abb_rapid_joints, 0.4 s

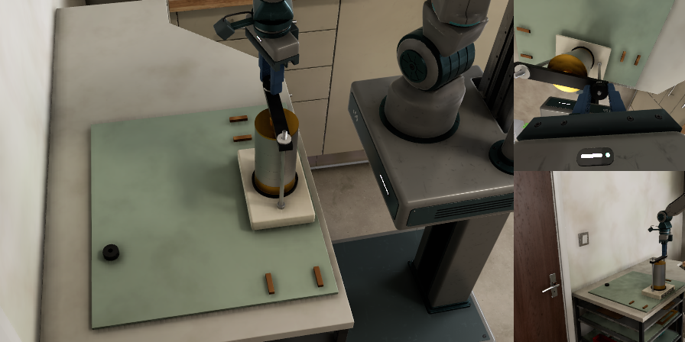R joints 64 -10 61 128 10 58 -26, 379 11 247, -1 0 -100, 29 -96 0, 29. Torso joints 610. Base. Camera 580 893 1059, -13 -63 -76, -98 19 0
MoveAbsJ [64.3,-9.9,60.7,128.0,10.2,57.6,-26.2], vmax, fine, tool0;
g_MoveTo 28.7;
Set_torso [610.0];
Set_base [0.0,0.0,0.0];

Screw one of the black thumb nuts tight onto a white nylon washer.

MoveAbsJ [69.0,-11.4,64.6,128.0,11.7,58.0,-14.3], vmax, fine, tool0;
g_MoveTo 0.6;
Set_base [-0.1,0.0,0.0];
